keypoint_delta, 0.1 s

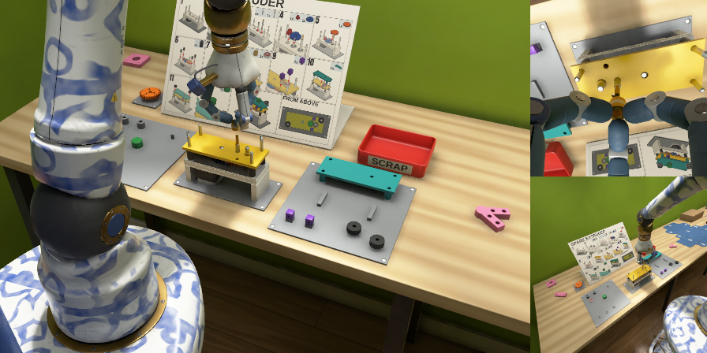R -60 546 859, 2 100 2, -39 -1 92, 10, tips 0 -15 133, 11 6 133, -9 5 133. Base. Camera 694, -1 62 79, 100 1 0

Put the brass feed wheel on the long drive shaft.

R501507500495499509502499491t500507496i492495494m509495493 B500500500
